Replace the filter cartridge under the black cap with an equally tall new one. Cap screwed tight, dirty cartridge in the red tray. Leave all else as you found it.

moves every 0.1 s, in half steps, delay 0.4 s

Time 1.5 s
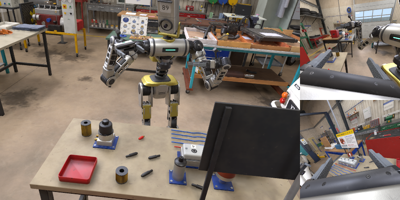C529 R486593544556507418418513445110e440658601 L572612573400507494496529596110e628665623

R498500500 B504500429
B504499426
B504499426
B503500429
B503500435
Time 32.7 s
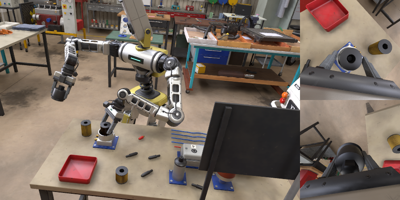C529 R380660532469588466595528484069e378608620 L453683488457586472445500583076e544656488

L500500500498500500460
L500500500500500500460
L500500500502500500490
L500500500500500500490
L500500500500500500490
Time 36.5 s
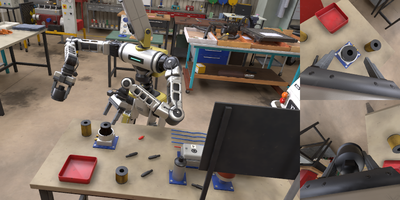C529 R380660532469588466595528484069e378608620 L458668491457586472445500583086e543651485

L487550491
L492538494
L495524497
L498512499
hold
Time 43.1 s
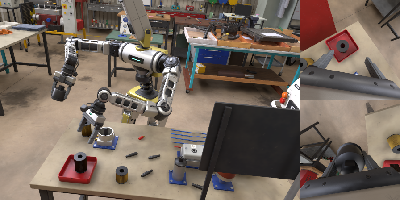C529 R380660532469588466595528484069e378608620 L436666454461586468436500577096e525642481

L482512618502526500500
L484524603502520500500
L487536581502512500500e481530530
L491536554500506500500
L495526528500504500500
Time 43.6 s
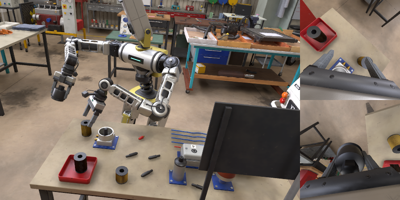C529 R380660532469589466595528484069e378608620 L431667487456587478457501590096e520647485

L499514511
L501508504
hold
hold
hold
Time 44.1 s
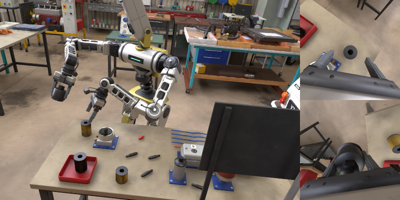C529 R380660532469588466595528484069e378608620 L428675506454587484467500595096e516653491

L496510499500500500490
L491522498
L487540497
L484554494500500500490
L482558494
L484554496
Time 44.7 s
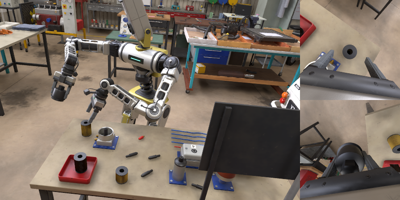C529 R380660532469588466595528484069e378608620 L428676506454588484468500595088e516653491

L489542497
L493528498
L496514499
hold
hold
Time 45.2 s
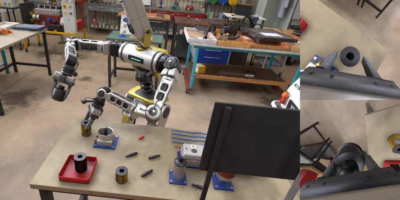C529 R380660532469588466595528484069e378608620 L423691505455588484468500595076e516657495

hold
L500500500500500500460
L500500498500500500460
L500500500500500500460
L500500500500500500490
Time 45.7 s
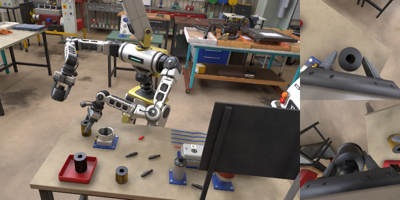C529 R380660532469588466595528484069e378608620 L422694505454588484468500595076e516658496

L500500500500500500490
L500500500500500500490
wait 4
L500484500
L500466500
L500436500
L500410500
L502388500500498500500
L511386495500496500500
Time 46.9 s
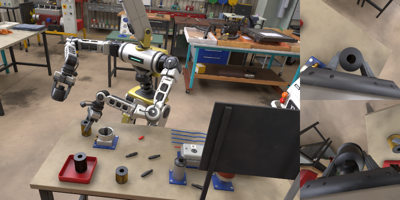C529 R380660532469588466595528484069e378608620 L422693505454588484468500595054e516657495

L542412477500490500500e508460467
L574444459500482500500e549468457
L598474447500476500500e579484460
L605496443500474500500e596482462
L593518452501478498500e596490472
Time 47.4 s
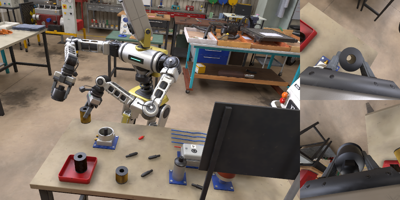C529 R380660532469588466595528484069e378608620 L423668504454587484466500594054e511648490

L571528462501484498500e578502489
L544534477500492500500e558510500
L524532488
L511520495
hold
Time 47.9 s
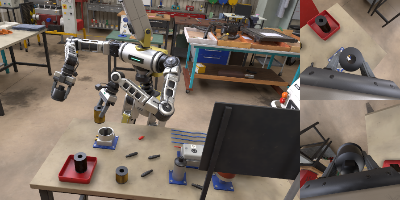C529 R380660532469588466595528484069e378608620 L447662492458587475449500586054e531643480

hold
hold
L500510502
L502522501
L502534501
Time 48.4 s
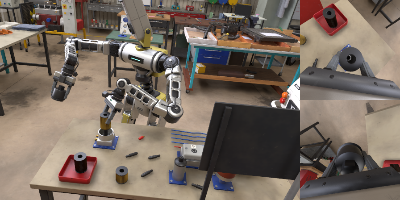C529 R380660532469588466595528484069e378608620 L453668488459587473446500584054e540645481

L500540500
L500548500
L502552500
L502542500500498500500
L502528500
L502514501
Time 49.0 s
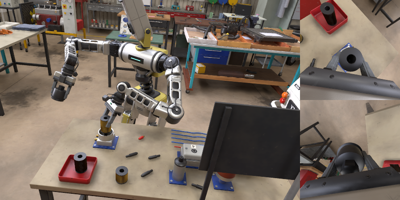C529 R380660532469589466595528484069e378608620 L454676489459587473446500584054e543648483

L502504500500500500524
hold
L500502500
hold
hold
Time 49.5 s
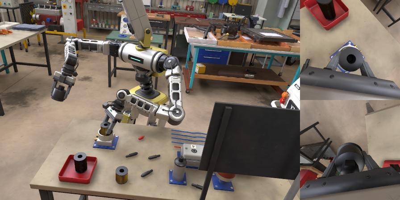C529 R380660532469588466595528484069e378608620 L454684489459587473445500584054e544651484

hold
R513500493502500500500 L505486503
R531500484503500497500 L510468506
R558498467508500492500 L519438510
R581498453512500489500 L530416511
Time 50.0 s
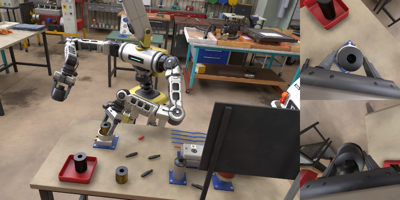C529 R380660532469588466595528484069e378608620 L454684489459587473445500584078e544651484

R598498445514500488500 L552414493501490498500
R607498441514500488500 L575426469501478498500
R610496438515500486500 L592450446503470497500
R612496437515500486500 L600474428503464497500
R612498437515500486500 L604484421503460497500
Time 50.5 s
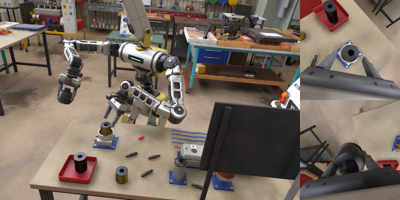C529 R397660522475593473597522486069e379607602 L461667490460587472443500582078e546645481

R611498440515500486500 L604486421501460498500
R611498440513500486500 L602486421501460498500
R610498438513500486500 L600484422501462498500
R607500441513498486500 L593484427502464500500
R598508447513498486500 L584488438502468500500
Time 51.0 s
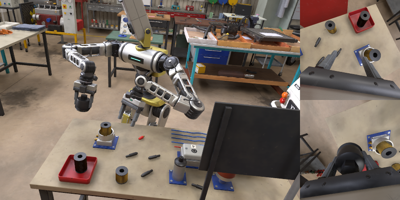C529 R427659505488598488599511488069e391607570 L487659471472589463419499559078e570634482

R569532462508500492500 L559492456501478498500
R536556479503500495500 L534494473501488498500
R512570491 L516496488500494498500
R501572498
R500562500500500500500 L502500500500500500500
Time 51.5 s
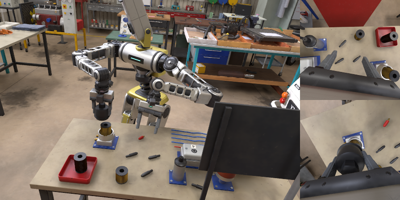C529 R452661491499600500599501489069e409608552 L509655454485590458406499533078e586623488

R500548500 L500502500
R500532500
R498522500
R498510500
hold
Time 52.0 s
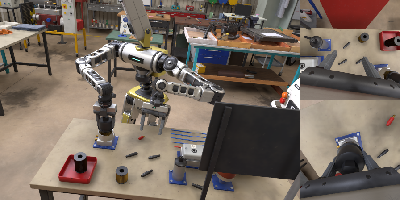C529 R455679489500600500599500489069e415618549 L513655452487590458404500530078e589620490

hold
hold
R500506500500548500500
R500508500500596500500
R500508500500614500500
R500508500500614502500
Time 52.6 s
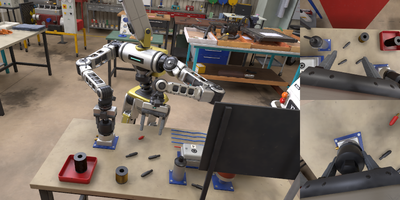C529 R455681489500600500599500489069e415619549 L512655452487590458404500530078e589620490

R500508500500614502500 L500500498
R500508500500616502500
R500508500500616502500
R500508500500614502500
R500508500500614502500
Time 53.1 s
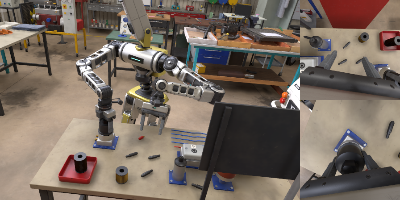C529 R455681489500600500564500423069e415620549 L512655452487590458404500530078e589620490

R500508500500616502500
R500508500500616502500
R500508500500616502500
R500508500500616502500
R500508500500616502500
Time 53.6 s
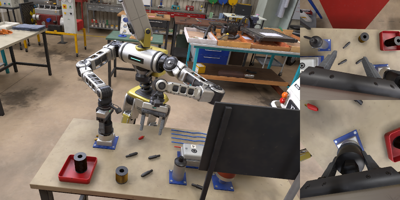C529 R455682489500600500454500411069e415623549 L512655452487590458404500530078e589620490

R500508500500614502500
R500508500500614502500
R500508500500616502500
R500508500502616501500
R500508500502616501500e509522502
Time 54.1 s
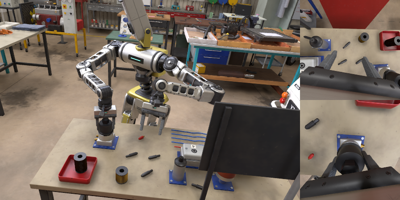C529 R455682489500600500401500488069e415624550 L512655452487590458404500530078e589620490

R500508500502616501500
R500508500500614500500
R500508500500614500500
R500508500500616500500
R500508500500608500500
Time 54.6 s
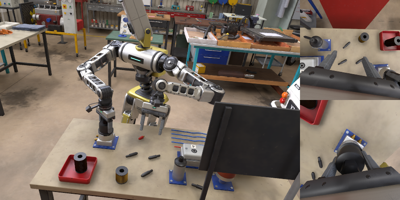C529 R455682489500600500441500581069e416628550 L512655452487590458404500530078e589620490

R500508500500568500500
R500506500500526500500
hold
hold
R500500500
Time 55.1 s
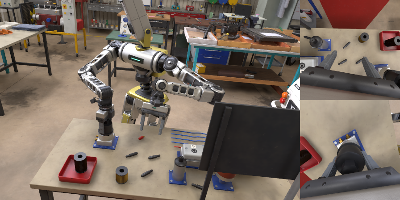C529 R455682489500600500546500589069e418632551 L512655452487590458404500530078e589621490

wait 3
R500500500500500500514
R500500500500500500512
hold
hold
R500500500500496500507
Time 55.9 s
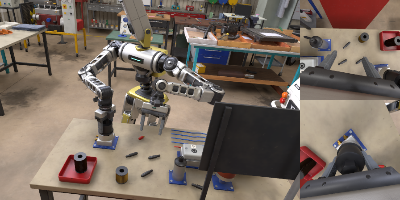C529 R455682489500600500551500586069e418632551 L512655452487590458404500530078e589621490

R500504500502460500500
R500506500502414500500
R500504500500388500500
R500500500500382500500
R500500500500380500500
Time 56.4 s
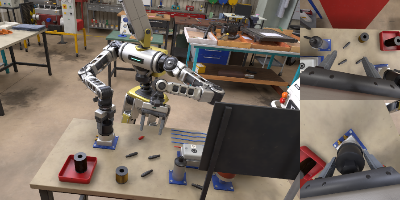C529 R455682489500600500546500589081e418632551 L512655452487590458404500530078e589621490

R500500500500380500500
R500500500502382500500
R500498500502382500500
R500498500500380498500
R500500500500380498500
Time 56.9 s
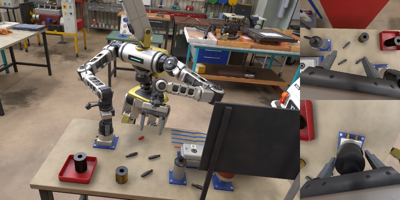C529 R455683489499600500446499584088e416628550 L512655452487590458404500530078e589621490

R498500500500382500500
R500500500500382500500
R500500500502382500500
R500500500502382500500
R500498500500380500500
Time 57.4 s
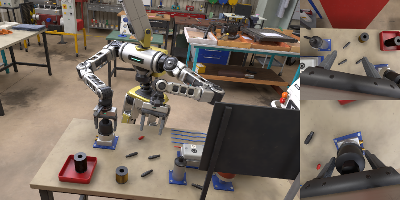C529 R455683489500600500400500499088e416625550 L512655452487590458404500530078e589621490

R500500500500380498500
R500500500501382498500
R500500500502382500500
R500498498500380500500
R500498500500380500500
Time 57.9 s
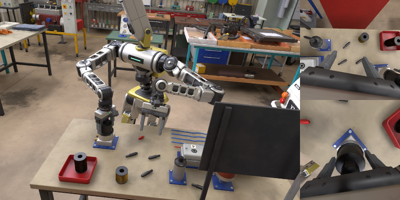C529 R455682489499600500467500406088e415621549 L512655452487590458404500530078e589621490

R500500500500382500500
R500500500500384500460
R500500500502420500460
R500500500502468500460
R500500500500494500490
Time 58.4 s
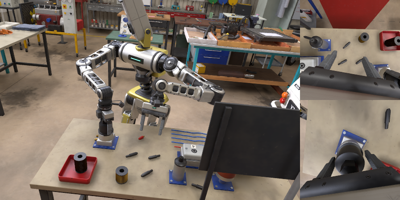C529 R455682489500600500570500429088e415619549 L512655452487590458404500530078e589621490

R500500500500504500490
R500500500500542500490
R500500500500588500500e500512502
R500500500500612500500
R500500500500618500500
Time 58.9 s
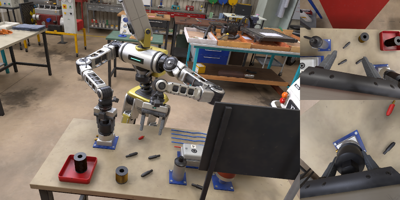C529 R455682489500600500595500469068e415618549 L512655452487590458404500530078e589621490

R500500500500620500500
R500500500500620500500
R500500500500618502500
R500500500500618502500
R500500500499620502500
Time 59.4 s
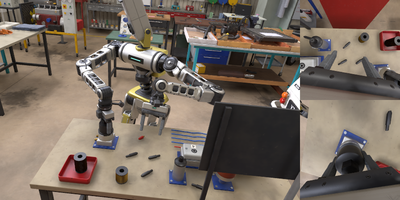C529 R455682489500600500547500412068e415621549 L512655452487590458404500530078e589621490

R500500500500620502500
R500500500500618502500
R500500500500618502500e504514501
R500500500500620502500
R500500500500620502500
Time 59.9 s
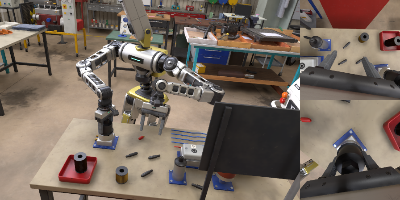C529 R455683489500600500441501420068e415622549 L512655452487590458404500530078e589621490

R500500500500620502500
R500500500500618502500
R500500502500618502500
R500500502502620501500
R500500502502620501500
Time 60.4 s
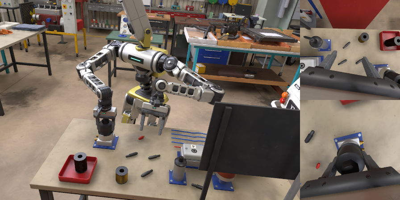C529 R455683489501600500404501529068e416626550 L512655452487590458404500530078e589620490

R500500500502618501500
R500500500502618501500e511520501
R500500500502616501500
R500500500502580501500
R500500500502532501500
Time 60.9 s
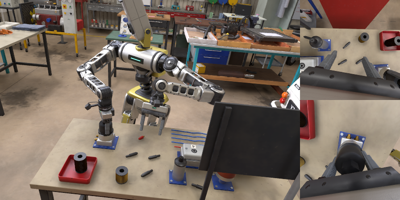C529 R455683489500600499484501599068e416629551 L512655452487590458404500530078e589620490

L500500500
hold
R500500500502500500514
R500500500502500500513
R500500502502496501505
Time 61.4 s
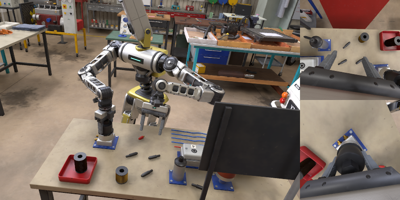C529 R455683489500600499551501586068e418633551 L512655452487590458404500530078e589621490

R500500502502458501500
R500500500500412500500
R500500498500388500500
R500500500500382500500
R500500500502380500500
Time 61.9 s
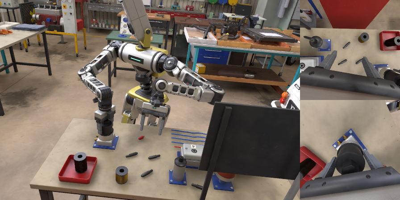C529 R455683489500600500547500588087e418632551 L512655452487590458404500530078e589621490

R500500500502380500500
R500500500500382500500
R500500500500382498500
R500500500500382498500
R500500500500382500500
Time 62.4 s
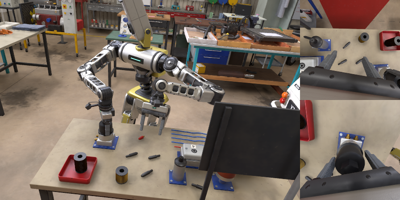C529 R455683489499600500456499590087e417628550 L512655452487590458404500530078e589621490

R500500500500380500500
R500500500502380500500
R500500500502382500500
R500498500500382500500
R500500500500380500500
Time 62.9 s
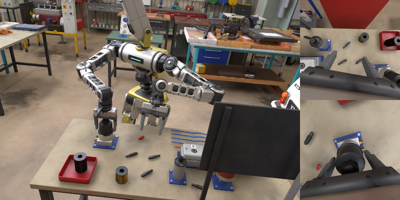C529 R455683489500600500400500500087e416625550 L512655452487590458404500530078e589621490

R500500500500380500500
R500500500501382498500
R500500500502382500500
R500500498500380500500
R500500500500380500500
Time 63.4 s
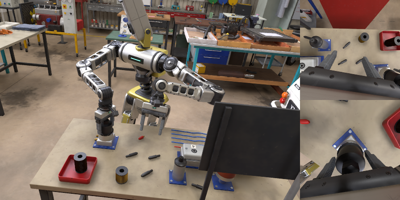C529 R455683489499600500457500410087e415622549 L512655452487590458404500530078e589621490

R500500500502382500500
R500500500502384500460
R500500500500420500460
R500500500500468500460
R500500500500494500490
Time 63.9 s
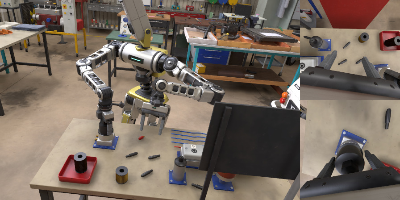C529 R455683489499600500562500422087e415620549 L512655452487590458404500530078e589621490

R500500500500504500490
R500500500500542500490
R500500500500588500500e500512502
R500500500498612500500
R500500500498618500500
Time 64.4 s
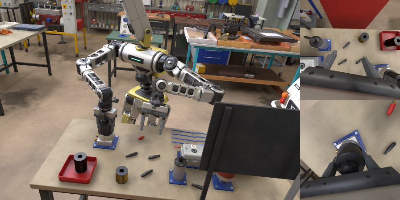C529 R455683489499600500595501469069e415619549 L512655452487590458404500530078e589621490

R500500500498620500500
R500500500498620500500
R500500500499618502500
R500500500499618502500
R500500500499620502500
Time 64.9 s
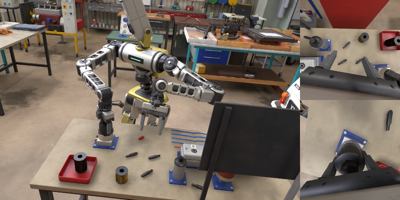C529 R455683489500600501536501407069e415621549 L512655452487590458404500530078e589621490

R500500500499620502500
R500500500499618502500
R500500500501618504500
R500500500501620504500
R500500500501620504500e506516500
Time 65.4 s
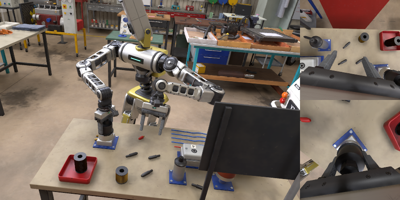C529 R455683489501600501440501420069e415623549 L512655452487590458404500530078e589621490

R500500500501618504500
R500500500501618504500
R500500500501620504500
R500500500503620503500
R500500500502618501500
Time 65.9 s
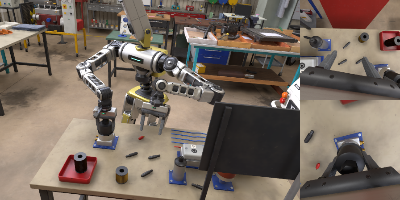C529 R455683489501600500402501518069e415626550 L512655452487590458404500530078e589621490

R500500500502618501500
R500500500502620501500
R500500500502616501500
R500500500502580501500
hold
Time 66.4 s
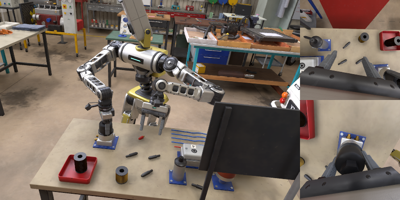C529 R455683489500600499473501596069e416629551 L512655452487590458404500530078e589621489

R500500500502506500500
hold
R500500500502500500514
R500500500502500500512
hold
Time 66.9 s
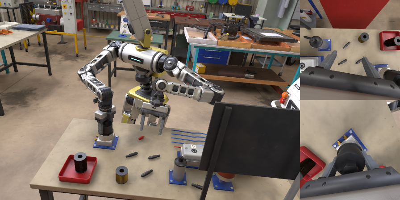C529 R455684489500600499551501586069e417632551 L512655452487590458404500530078e589621489

hold
R500500502502496500507
R500500502500460500500
R500500500500416500500
R500498500500392500500
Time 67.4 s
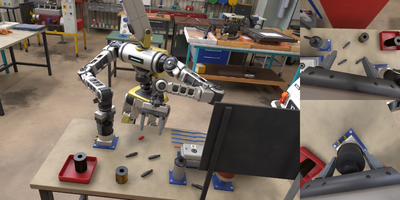C529 R455684489500600500551500586081e417632551 L512655452487590458404500530078e589621489

R500500500500388500500
R500500500500386500500
R500500500502386500500
R500500500500386500500
R500500500500386500500
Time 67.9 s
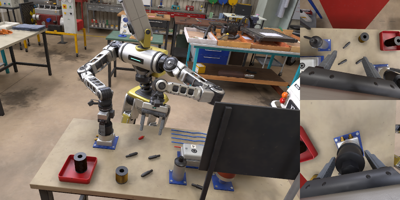C529 R455683489500600500491500600088e416629550 L512655452487590458404500530078e589621489

R498500500500386500500
R500500500502386500500
R500500498500386500500
R500500500500386498500
R500500500502386500500
